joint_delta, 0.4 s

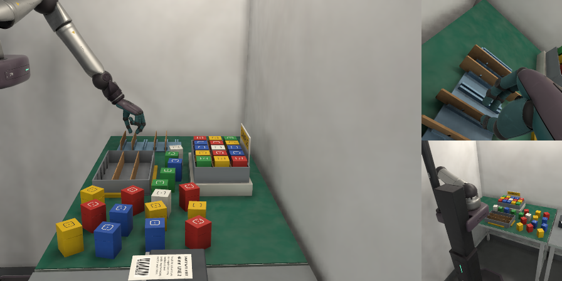R joints -75 77 -34 94 26 -4 43, 464 337 76, 0 0 -100, 100 2 0, 13, tips 14 33 125, 24 60 125, 7 61 126, -10 40 66, -21 39 60. Torso joints 878. Base. Camera 667 -1239 520, 7 95 -29, 100 -6 3

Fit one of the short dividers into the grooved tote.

R508545508469514488511499t500500500i500500500r500500499l500500500 B500500500
